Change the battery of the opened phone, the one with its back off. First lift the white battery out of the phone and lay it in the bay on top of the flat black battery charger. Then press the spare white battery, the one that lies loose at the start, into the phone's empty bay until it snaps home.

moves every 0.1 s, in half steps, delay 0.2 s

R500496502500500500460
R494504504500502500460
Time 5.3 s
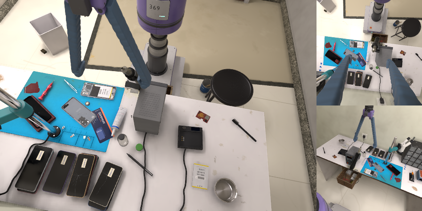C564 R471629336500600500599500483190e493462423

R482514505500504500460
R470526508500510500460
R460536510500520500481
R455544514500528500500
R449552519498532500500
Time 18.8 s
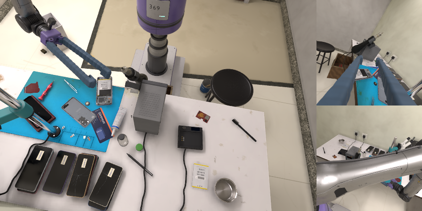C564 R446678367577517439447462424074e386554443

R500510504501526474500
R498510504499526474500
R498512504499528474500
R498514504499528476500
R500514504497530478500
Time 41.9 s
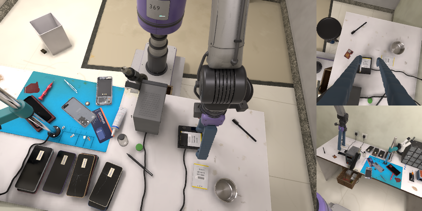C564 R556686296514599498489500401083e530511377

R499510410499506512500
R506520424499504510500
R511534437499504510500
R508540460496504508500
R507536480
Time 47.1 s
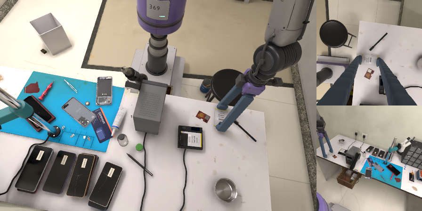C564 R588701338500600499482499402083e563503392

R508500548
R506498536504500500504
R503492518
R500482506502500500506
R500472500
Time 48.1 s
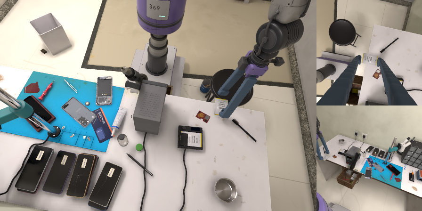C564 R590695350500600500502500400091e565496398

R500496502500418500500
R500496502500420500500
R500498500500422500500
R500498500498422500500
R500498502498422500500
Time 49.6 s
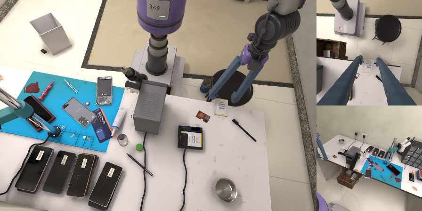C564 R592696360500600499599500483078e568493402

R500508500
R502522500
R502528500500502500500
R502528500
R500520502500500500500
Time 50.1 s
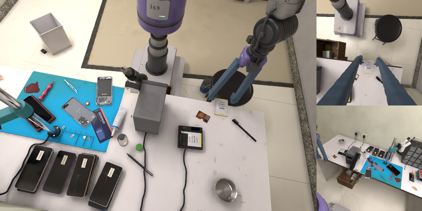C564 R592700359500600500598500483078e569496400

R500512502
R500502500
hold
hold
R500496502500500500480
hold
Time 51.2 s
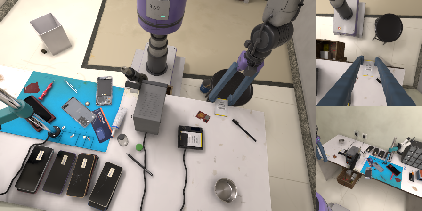C564 R592704359500600501598500483062e570499398

R500492502
R500484502
R500472502
R500466500
R500466502
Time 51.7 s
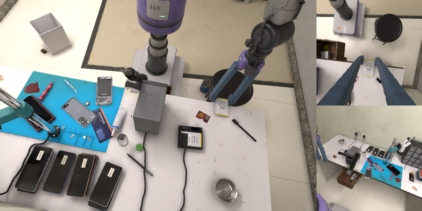C564 R592701359500600500598500483062e569497399

R498476502
hold
hold
hold
hold
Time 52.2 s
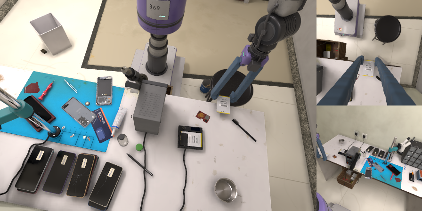C564 R592696359500600501598500483062e568494401

R494480500
R484462497
R468446494
R453438490500498500500
R441430487502496500500
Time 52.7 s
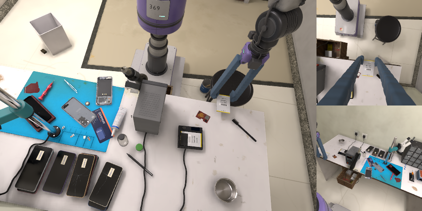C564 R588690358501600500598500483062e563489404

R431424484
R425426482504498502500
R423428482504496504500
R421430480502496504500
R419432478502496504500
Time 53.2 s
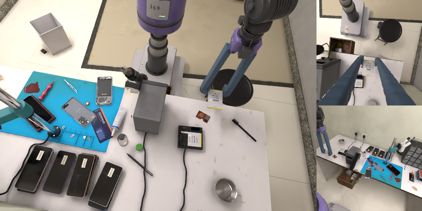C564 R570671354502600502599499486062e546476409

R417434478502496502500
R417438476502496502500
R415442476502496504500
R413444477502496504500
R411448475
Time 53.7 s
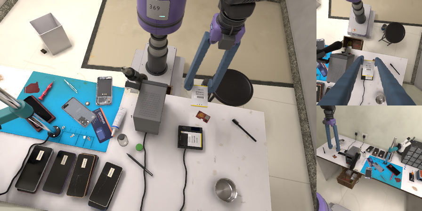C564 R547654347502600505599499489062e530468414

R408452473500496502500
R406456473502496502500
R406458473502496504500
R404464473502496504500
R405468475500496504500
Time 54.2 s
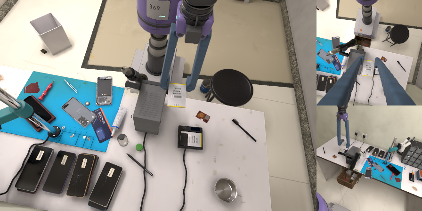C564 R521642340502600507600498493062e516466416

R401472475500496504500
R399476477502496502500
R397482479502496502500
R395490481
R397496487500496504500
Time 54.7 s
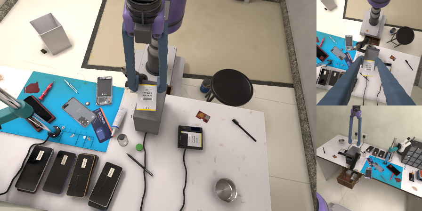C564 R494635333502600509600498496062e502469413

R398502497500496504500
R398514507500496504500
R401522517502496504500
R410536533502496504500
R420548546502496504500
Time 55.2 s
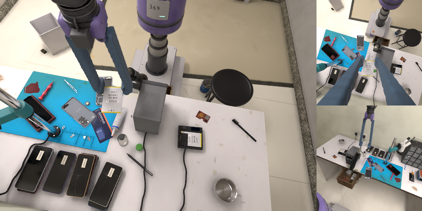C564 R466638333502599511600498500062e488474409

R435554559500496504500
R450558569500496502500
R462562574502496502500
R470564576504496502500
R478566577504496502500
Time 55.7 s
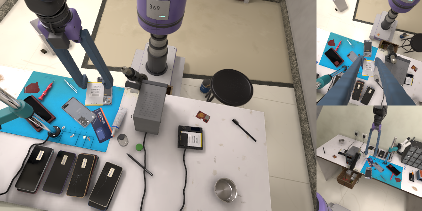C564 R449654349501599512600499503062e477476411

R482568577502496502500
R486570577502496502500
R490570577504496502500
R494574570
R495576566502496502500
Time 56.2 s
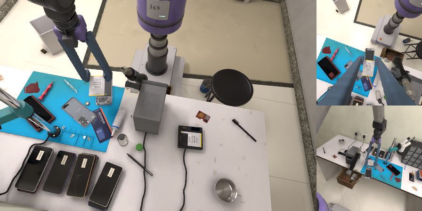C564 R444674369500599514600499507062e470480410

R497568554
R500556540502498500500
R501542522
R501532512
R500514506
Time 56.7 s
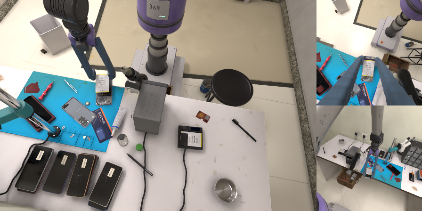C564 R443693382499599516600499509062e463488404

hold
hold
hold
R500498500
R500502502
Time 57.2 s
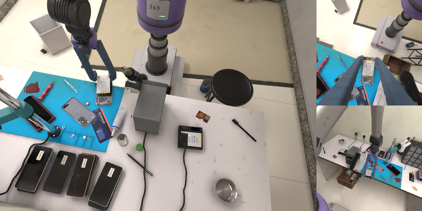C564 R443695382499599516600499509062e463490403

R500504502
R500506502
R500506502
R500506500
R500506500
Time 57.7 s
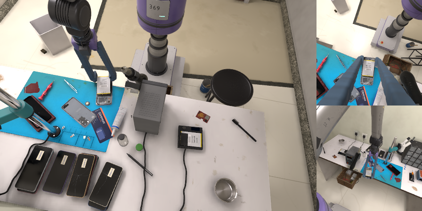C564 R443697383499599516600499509062e462492402

R502504502
R502502502
R500500502
R500502502
R500496502
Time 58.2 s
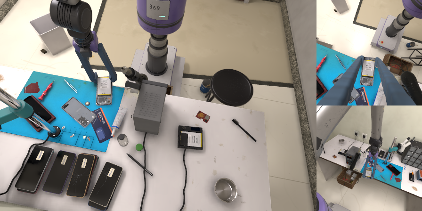C564 R443698382499599516600499509062e462493401

hold
hold
hold
hold
hold
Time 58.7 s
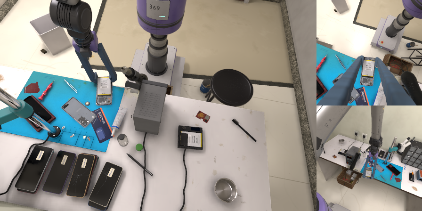C564 R443698382499599516600499509062e461493401

R500498498500502500500
R502498496
hold
R500498498500500500510
hold
hold
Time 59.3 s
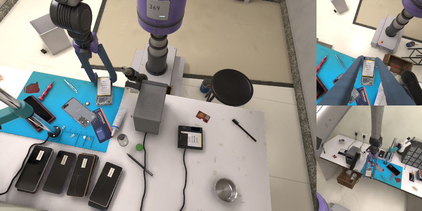C564 R443698382499599516600499508065e462493400

hold
hold
hold
R502486494498502500530
R503478484494506500500
R504482470492512500500
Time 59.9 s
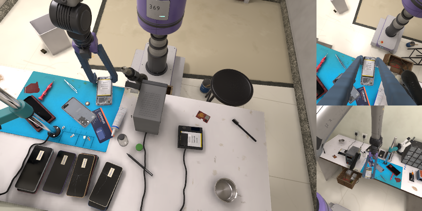C564 R443698381499599516600499508072e462493401

R504494458490518501500
R505500446486522501500
R507502442484522501500
R505504448486522501500
R504510458488520501500
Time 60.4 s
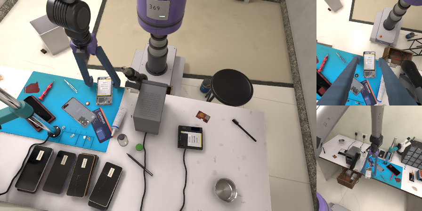C564 R445696370500600507600500493102e463491401

R503516476492516500500
R503518490494514500500
R502512498496516500500
R500502500498520500500
R500500502500526500500
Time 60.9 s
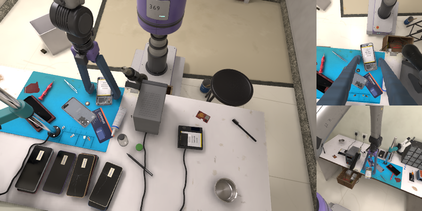C564 R445701362500600500597500476102e463494399

R502498502500532500500
R500498504500536500500
R496498506500538500500
R496498506500538500500
R496498506500538500500
